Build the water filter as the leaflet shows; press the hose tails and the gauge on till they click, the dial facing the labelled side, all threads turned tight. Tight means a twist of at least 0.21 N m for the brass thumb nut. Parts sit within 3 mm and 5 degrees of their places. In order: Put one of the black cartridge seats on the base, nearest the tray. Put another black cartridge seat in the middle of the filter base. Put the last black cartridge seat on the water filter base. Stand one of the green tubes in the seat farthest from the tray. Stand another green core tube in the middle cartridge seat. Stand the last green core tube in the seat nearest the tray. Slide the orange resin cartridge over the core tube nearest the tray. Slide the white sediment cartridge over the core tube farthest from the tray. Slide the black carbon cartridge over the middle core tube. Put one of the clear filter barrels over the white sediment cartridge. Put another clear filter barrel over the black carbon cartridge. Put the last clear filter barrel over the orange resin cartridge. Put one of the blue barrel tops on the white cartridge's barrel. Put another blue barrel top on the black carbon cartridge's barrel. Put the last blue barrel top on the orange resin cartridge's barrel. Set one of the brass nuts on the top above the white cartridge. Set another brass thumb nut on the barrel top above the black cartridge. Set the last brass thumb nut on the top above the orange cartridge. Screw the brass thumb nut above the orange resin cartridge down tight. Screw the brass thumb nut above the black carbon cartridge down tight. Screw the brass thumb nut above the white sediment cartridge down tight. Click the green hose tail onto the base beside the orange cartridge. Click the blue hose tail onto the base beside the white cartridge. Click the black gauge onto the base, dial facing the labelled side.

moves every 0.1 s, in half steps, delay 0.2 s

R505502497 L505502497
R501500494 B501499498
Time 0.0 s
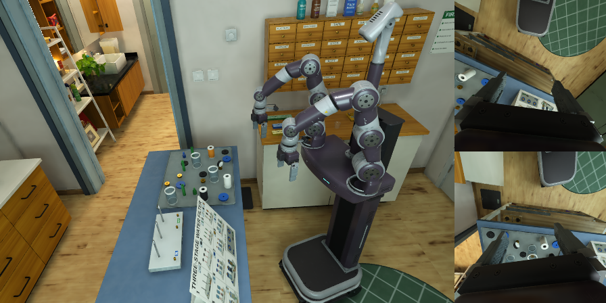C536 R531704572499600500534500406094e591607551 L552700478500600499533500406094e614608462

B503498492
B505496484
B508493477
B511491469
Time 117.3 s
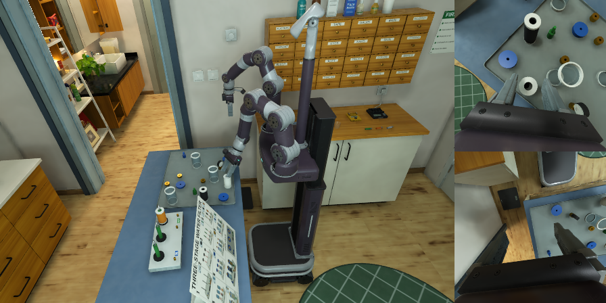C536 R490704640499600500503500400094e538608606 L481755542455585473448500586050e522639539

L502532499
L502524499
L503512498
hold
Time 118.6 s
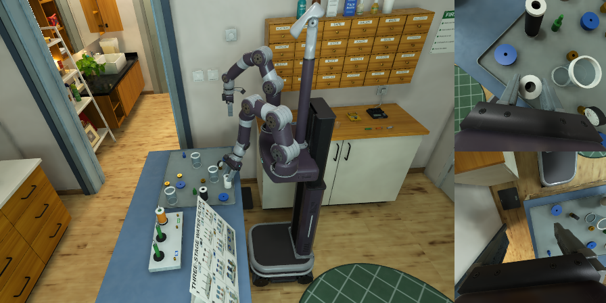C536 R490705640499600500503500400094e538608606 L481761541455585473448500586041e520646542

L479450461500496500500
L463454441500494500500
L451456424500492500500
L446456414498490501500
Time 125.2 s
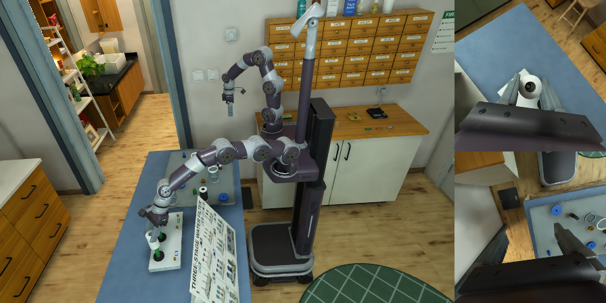C536 R491704640499600500503500400094e538608606 L402734425461585464432500573041e484660471

hold
L502504499
L502500499
L502500496
L505500497
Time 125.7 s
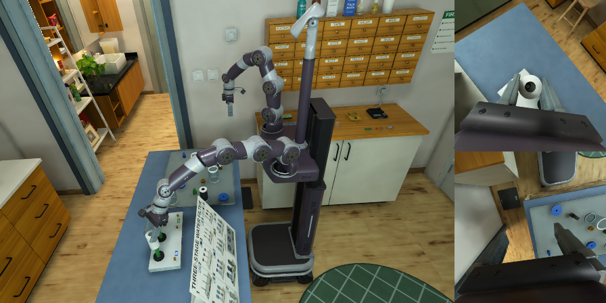C536 R490704639499600500503500400094e538608606 L402734425462585464432500573041e484660471

L507500500
L508500501
L507500503
L505500507
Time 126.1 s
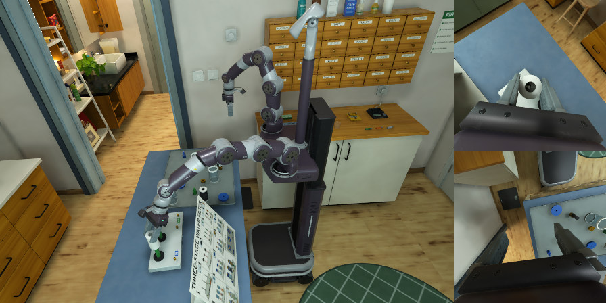C536 R490704639499600500503500400094e538608606 L403734425461585464432499573041e484659471

L500500507
L498500504
L497496500
L498496497
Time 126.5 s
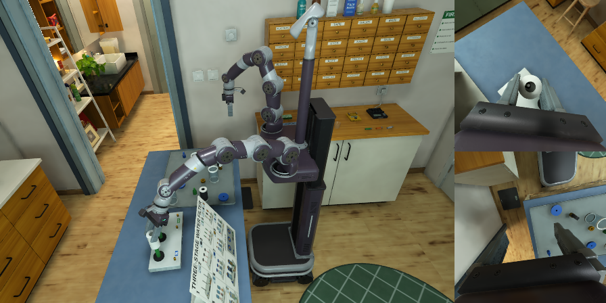C536 R490704639500600500503500400094e538608606 L402735426462585464432500573041e484659472

L501496494
hold
L504498499
L504500502498500501500
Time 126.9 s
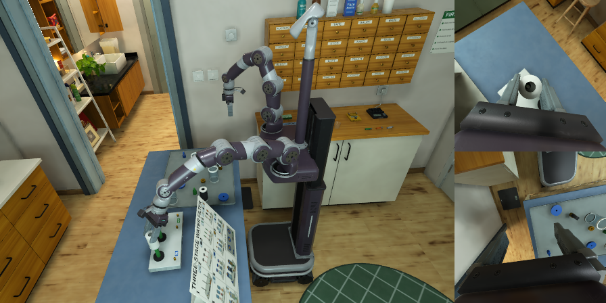C536 R490704639499600500503500400094e538608606 L402734425462585465432500573041e484660471

L504502502
L504502502
hold
hold
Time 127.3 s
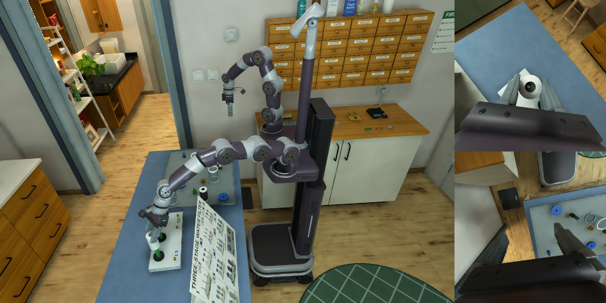C536 R490704639500600500503500400094e538608606 L402735425462585464432500573041e484660471

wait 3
L501516502
L501534502
L505552504
L503546500
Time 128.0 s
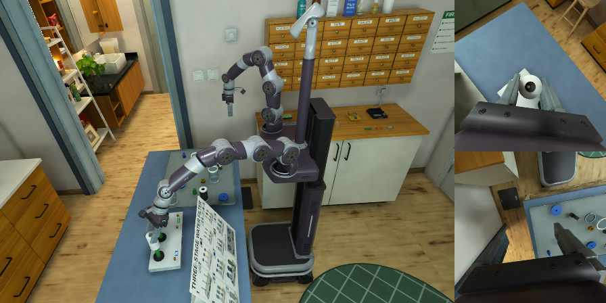C536 R490704639499600500503500400094e538608606 L402737425462585464432500573041e483662471

L503548500
L503544500
L503536500
L503526500
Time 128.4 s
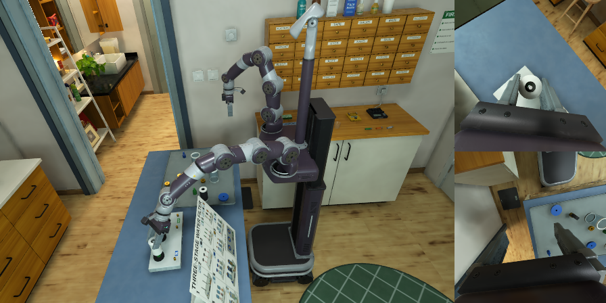C536 R490704639499600500503500400094e538608606 L402750425462585464432500573041e482669470

L503514500
hold
hold
hold
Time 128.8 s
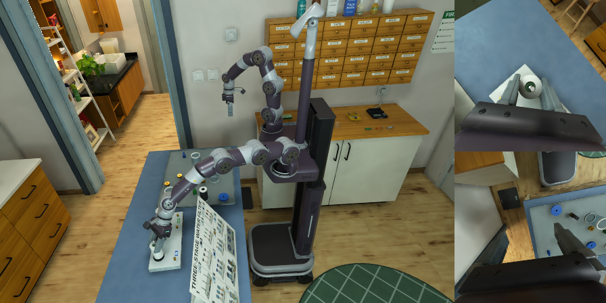C536 R491704640499600500503500400094e538608606 L402752425461585464432500573041e482671470

L503500500
L503494500
L503492500
hold
